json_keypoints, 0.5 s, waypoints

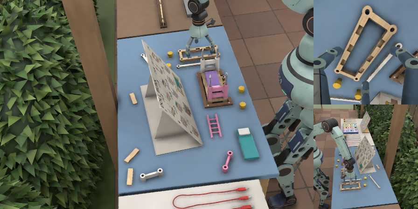R 386 -357 54, 1 0 -100, -1 100 0, 116, tips 0 -66 147, 57 33 147, -57 33 147. Base. Camera 618 1087 1164, 1 -70 -71, -99 9 -10
{"arm": {"points": [385.2, -356.5, 174.2, 386.8, -424.9, 54.3, 385.1, -288.5, 54.1], "thumb": [0.0, -65.8, 147.4], "index": [57.4, 33.3, 146.9], "middle": [-57.5, 33.5, 146.9]}, "base": [0.0, 0.0, 0.000]}

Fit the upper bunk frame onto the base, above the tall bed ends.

{"arm": {"points": [381.1, -355.8, 135.5, 381.4, -432.6, 15.7, 382.2, -279.4, 15.4], "thumb": [0.0, -74.3, 146.5], "index": [63.7, 37.1, 146.5], "middle": [-63.7, 37.2, 146.5]}}
